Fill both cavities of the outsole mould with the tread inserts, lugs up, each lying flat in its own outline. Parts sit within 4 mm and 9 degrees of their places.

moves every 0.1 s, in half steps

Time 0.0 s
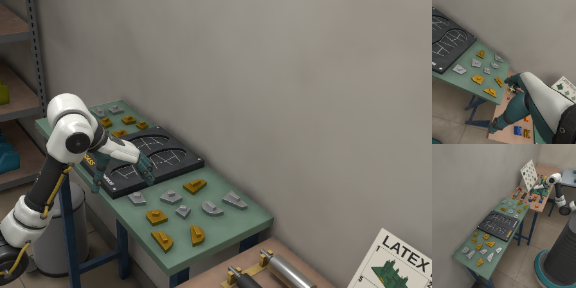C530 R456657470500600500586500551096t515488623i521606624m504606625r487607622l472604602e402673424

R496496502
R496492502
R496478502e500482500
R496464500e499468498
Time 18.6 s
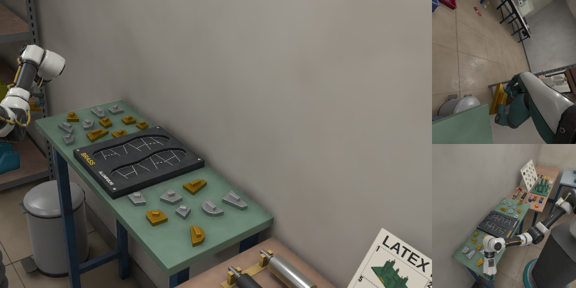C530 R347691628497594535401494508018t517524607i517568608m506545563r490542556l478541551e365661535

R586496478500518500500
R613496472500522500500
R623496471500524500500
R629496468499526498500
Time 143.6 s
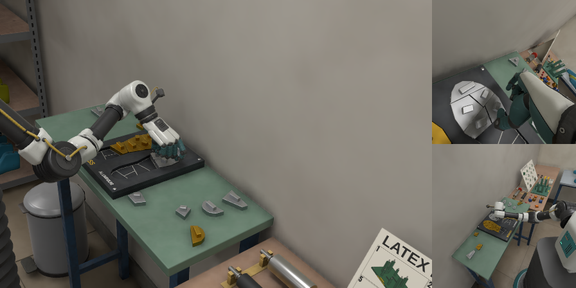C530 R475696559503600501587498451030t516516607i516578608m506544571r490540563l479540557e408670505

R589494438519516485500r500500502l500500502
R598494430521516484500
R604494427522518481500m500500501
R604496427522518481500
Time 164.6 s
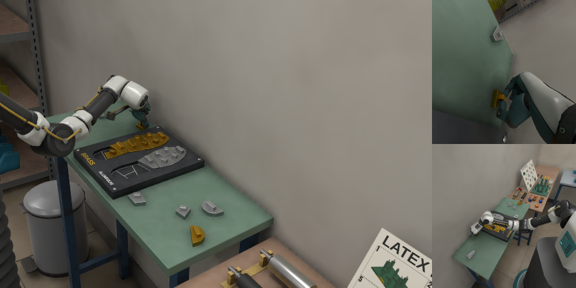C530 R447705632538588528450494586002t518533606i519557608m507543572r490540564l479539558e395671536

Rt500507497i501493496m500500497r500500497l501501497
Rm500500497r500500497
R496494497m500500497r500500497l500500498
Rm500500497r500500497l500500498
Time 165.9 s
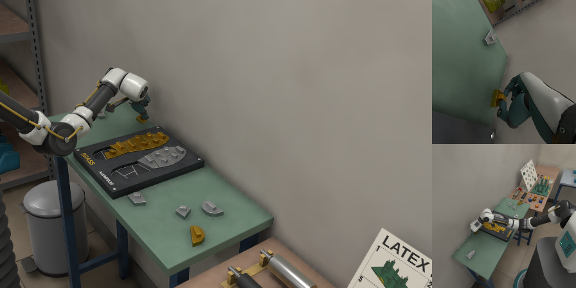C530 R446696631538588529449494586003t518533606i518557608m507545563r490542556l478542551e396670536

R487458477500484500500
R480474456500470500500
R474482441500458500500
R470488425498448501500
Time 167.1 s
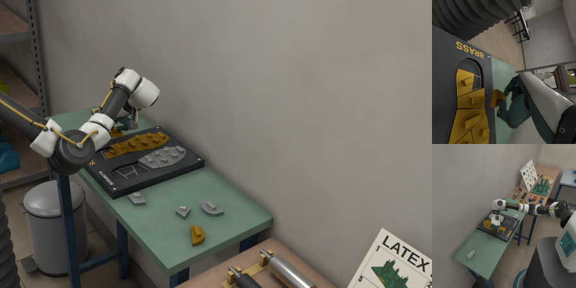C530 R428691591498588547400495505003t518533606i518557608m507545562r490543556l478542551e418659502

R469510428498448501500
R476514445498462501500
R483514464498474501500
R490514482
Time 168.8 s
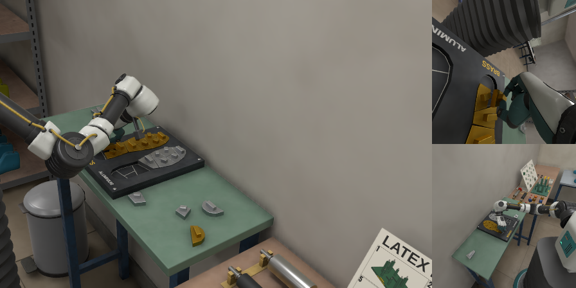C530 R423696579484589543403494476003t518533606i518557608m507545562r490543556l478542551e418659498

hold
R501500497508500507500
R504504495514502513500
R504508495511502512500
R502506499
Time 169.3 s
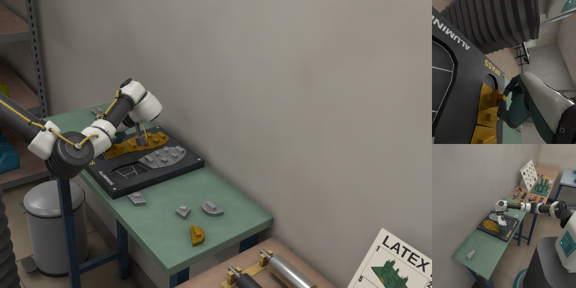C530 R424697579479585549403490476003t518533606i518557608m507545562r490543556l478542551e419658496

R500504500
R502500499499500498500
R499500498496500489500
R494502501495500478500
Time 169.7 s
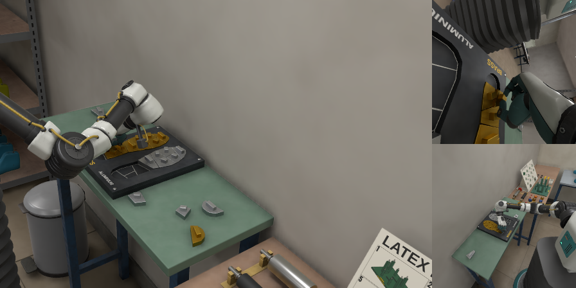C530 R424699579481585548403492476003t518533606i518557608m507545562r490543556l478542551e418658496

R489504501495502473500
R489504501498502476500
R491502500499500485500
hold
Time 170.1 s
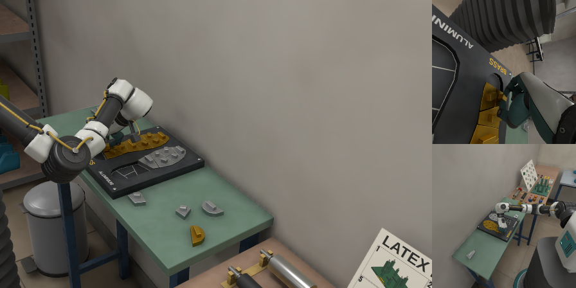C530 R423700579494588546403506477003t518533606i518557608m507545562r490543556l478542551e416660494

hold
R498498501
hold
hold
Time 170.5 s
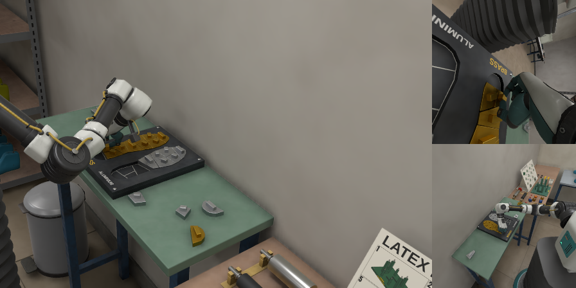C530 R423701579495589546403506477003t518533606i518557608m507545562r490543556l478542551e416661495

hold
Rt500503498i501496498
R498494501t501500500i500499500
R498492501t500498500i500502500
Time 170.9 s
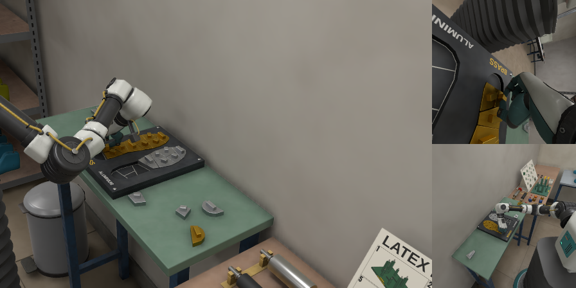C530 R423701579494589546403506477003t518533607i518557608m507545562r490543556l478542551e416661495

R498490501t500495500i500504499
R497484499t499490500i499512499m500499503r500499502l500499502
R499478503500502500500t498484501i498519500m500499506r500497503l500499504
R496476514497508499500t498490501i498515500r500499505l500499503
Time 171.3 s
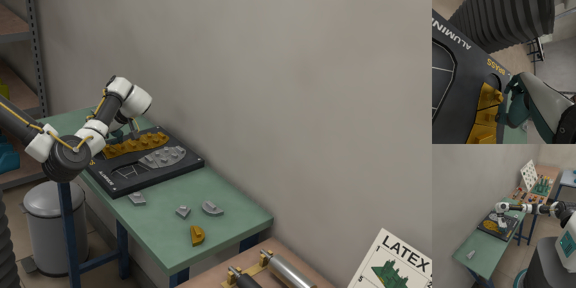C530 R423699579495589546403506477015t518525607i518566608m507544564r490542557l478541552e417659495

R490478531496516500500t498494500m500500506r500499503l501498503
R479484557489528501500t499498500m499500506r500500502l501498503
R471490584485542501500t500499499r500500502l501499503
R465494606480554504500m500500503r500500502
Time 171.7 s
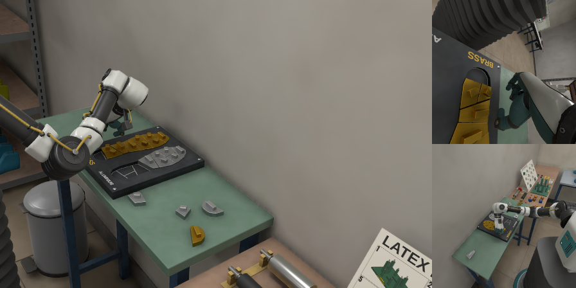C530 R421695589502591541400504494030t516516607i516578607m506544573r490541562l479539557e412665505

R462496617479560507500r500500502l500500502
R459496621480562509500r500500502
R459498621481562511500r500500502
R461496620482562512500r500500502
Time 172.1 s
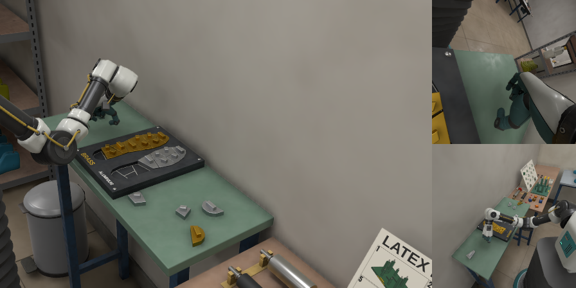C530 R414695612509597525406500534029t516517607i516578607m506544574r490541564l478538559e396673530

R461496620483562514500
R460496618485564518500
R461500615487564518500
R466506608491558516500
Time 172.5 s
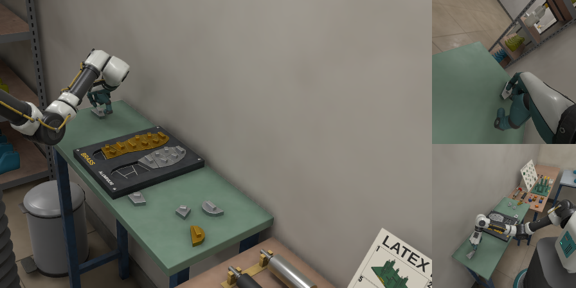C530 R406696635504599510429496570029t516517607i516578607m506544574r490541565l478539559e383668551

R470514594494552515500
R477518570497538511500
R486520544499526507500
R494518522
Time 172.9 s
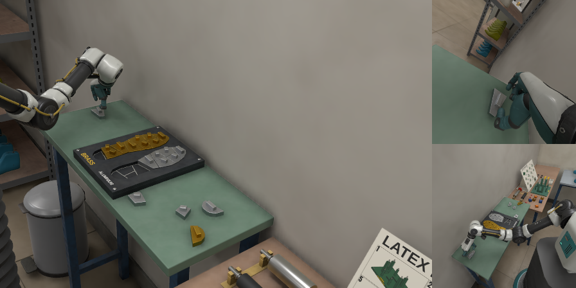C530 R401699650497600506451494587029t516517607i516578607m506544574r490541565l478539559e377662560

R497514506500506500500
R499508498
hold
hold
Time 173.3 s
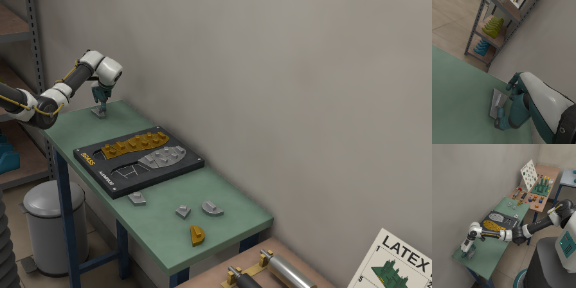C530 R401701651497600506453494588029t516517607i516578607m506544574r490541565l478539559e377662560

hold
hold
R497504499t501505500i501495500
R497512499
R497518499i500495500
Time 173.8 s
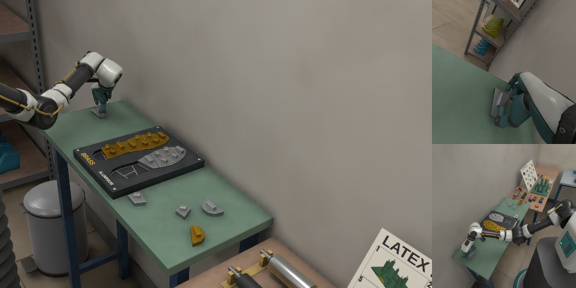C530 R401703651497600506453494588023t517521607i517573608m506544574r490541565l478539559e377662560

R497516499t500503500i500495500
R499510498i500495500
R498504496i501495500
Rt500497500i500499500
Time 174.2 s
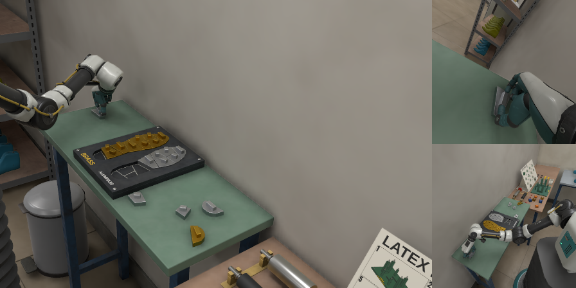C530 R401706651497600506453494588019t517522607i517569608m506544574r490541565l478539559e377663560

Rt500501499i500497499m500500499r500500499l501501500
R497498499t501505498i501495498m500500497r500500497l501501498
Rt500507498i501493497
Rm500500497r500500497l501500497
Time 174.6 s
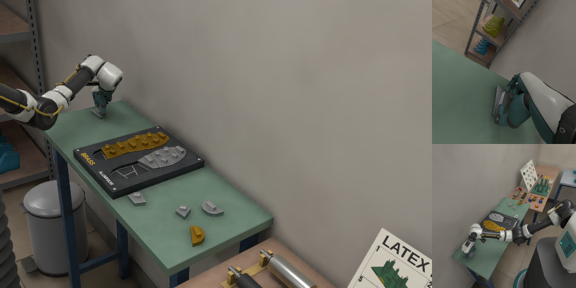C530 R401706651497600506453494588018t517523606i517568607m506544571r490541563l479539557e377663560

R497488499t500508498i501490497m500500497r500500497
R497476499m500500497l500500498
R497458499m500500497r500500497l500500498
R497442499m500500497l500500498
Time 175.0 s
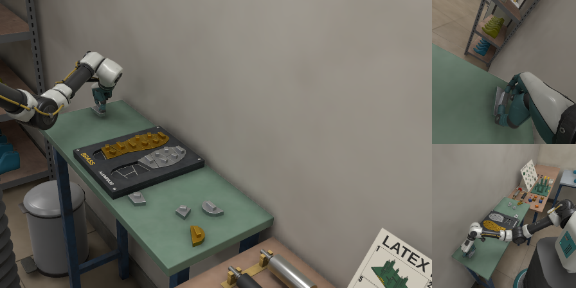C530 R401701651497600506453494588018t517523607i517568608m506544567r490541560l479539554e377663560

R498438496503504501500
R502448492501512502500m500500497r500501497l500501498
R509466484500526500500
R517478477500542500500
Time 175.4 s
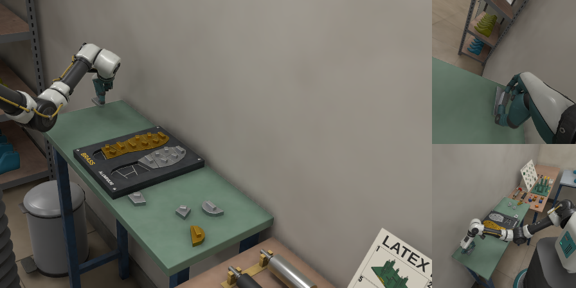C530 R403693649498600507464493593018t517523607i517568608m507544564r490541557l479540552e376664559

R520490471500554500500m500501498r499501499l500501499
R526494465500564500500
R527496462499568498500
R529496461500570500500
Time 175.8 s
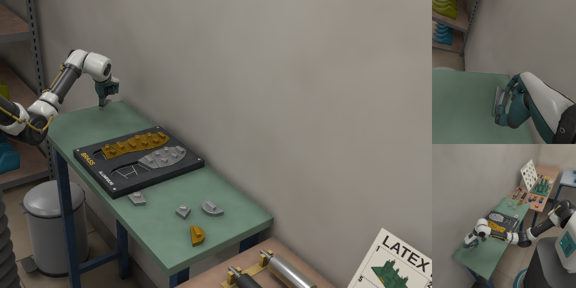C530 R409692642500600507506493600019t517523607i517568608m507545563r490542556l478541551e371672552

R529496461500572500500
R529496461500572500500
R527498462497570499500
R527498462497570499500
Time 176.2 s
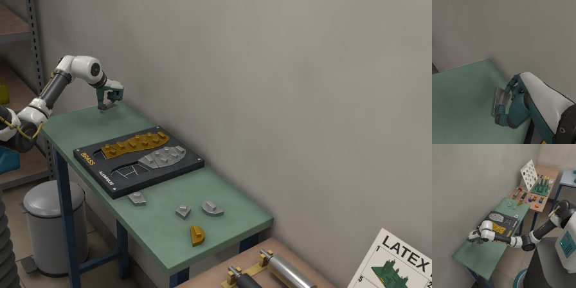C530 R415692635503600506552493585019t517523607i517568608m507545563r490542556l478541551e364676548

R526498461497570499500
R526496461500572500500
R526496461500572500500
R525496463500570500500
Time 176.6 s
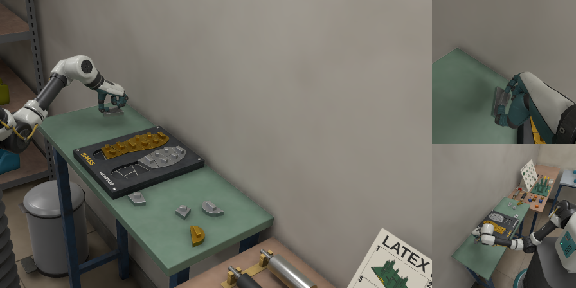C530 R421692627505600504586493551019t517523607i517568608m507545563r490542556l478541551e360676548

R525496463497570499500
R525496463497570499500
R525496463500570500500
R524496461500572500500
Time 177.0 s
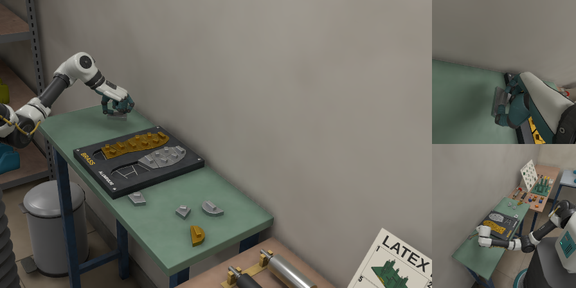C530 R426692621506600502599494511019t517523607i517568608m507545563r490542556l478541551e361674551

R525494463500570500500
R525494463500570500500
R524494464500568500500
R521496468500564500500
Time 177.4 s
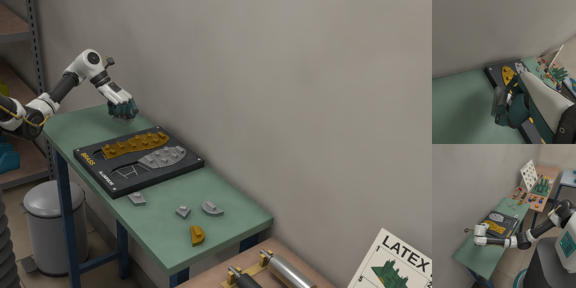C530 R431692613506600499593494464019t517523607i517568608m507545563r490542556l478541551e367669556

R516496475500550500500
R512496480500536500500
R505496488500522500500
hold
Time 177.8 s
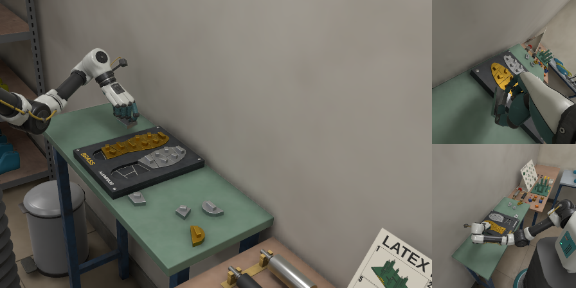C530 R434692609506600498579494439019t517523607i517568608m507545563r490542556l478541551e371666559

hold
hold
B498498495
B491494482
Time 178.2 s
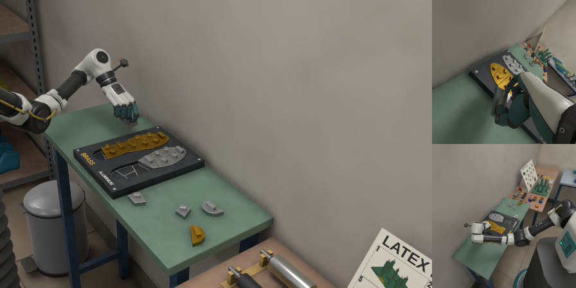C530 R435692608506600497579494439019t517523607i517568608m507545562r490542556l478541551e372665558

R498494496 B482487464
B473482448
B468479439
B468479438
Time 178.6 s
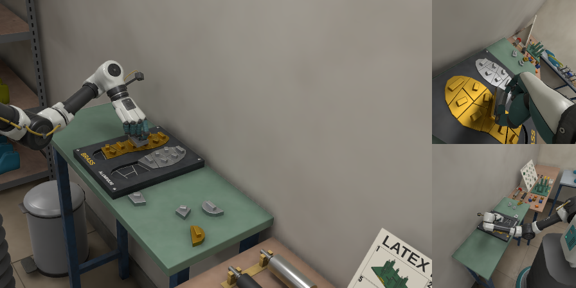C530 R450692574505600497569494427019t517523607i517568608m507545562r490542556l478541551e379666538

B472481444
B480486459
B489493478
hold
